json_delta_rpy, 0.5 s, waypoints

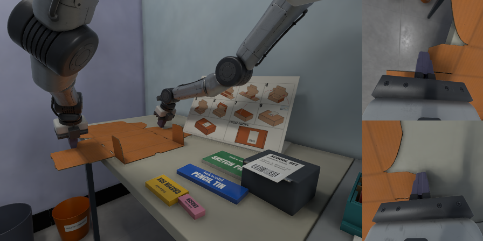R 660 -199 20, 47 1 -88, -3 -100 -3, 0. L 663 210 14, 37 -5 -93, -4 -100 3, 0. Base. Camera -85 368 260, 70 -67 -23, -69 -72 1

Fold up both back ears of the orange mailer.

{"right": {"position": {"x": 0.9, "y": 17.8, "z": 36.9}, "rotation": {"roll": 3.2, "pitch": -0.1, "yaw": -0.1}, "grip": 0.01}, "left": {"position": {"x": -0.2, "y": -11.4, "z": 40.7}, "rotation": {"roll": -2.7, "pitch": 0.0, "yaw": 0.1}}}
